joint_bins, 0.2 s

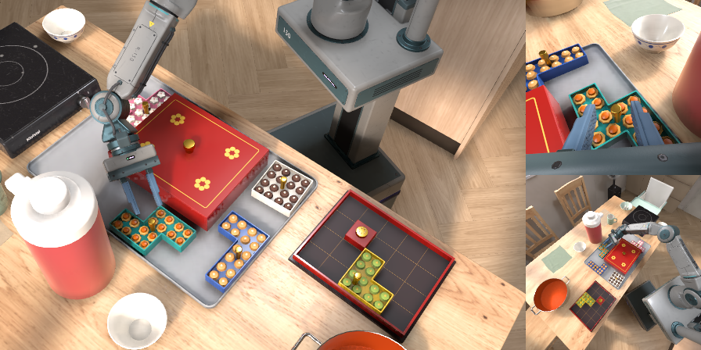R joints 10 72 27 64 -139 -51 -114, 723 227 88, 6 82 -56, 100 -8 -1, 40. Torso joints 524. Camera 917 879 1153, -35 -46 -82, -85 53 7

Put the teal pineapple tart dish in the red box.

125 132 128 124 128 129 128 93 128
